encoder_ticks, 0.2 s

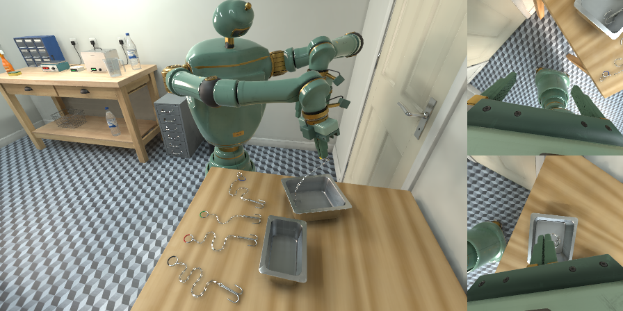R joints 106 -7 -84 43 121 -95 -13, 633 80 187, 14 26 -95, 99 2 15, 1. L joints 124 47 -96 118 145 -113 107, 434 189 227, 0 0 -100, 0 -100 0, 110. Torso joints 252. Camera 1069 -378 585, -77 29 -56, 39 92 -5
3249,1972,1088,2542,3424,969,1895,1,3456,2582,954,3385,3697,768,3265,110,252

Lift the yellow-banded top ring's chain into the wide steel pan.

3204,1959,1075,2516,3379,1000,1871,0,3456,2583,954,3385,3697,768,3264,110,252
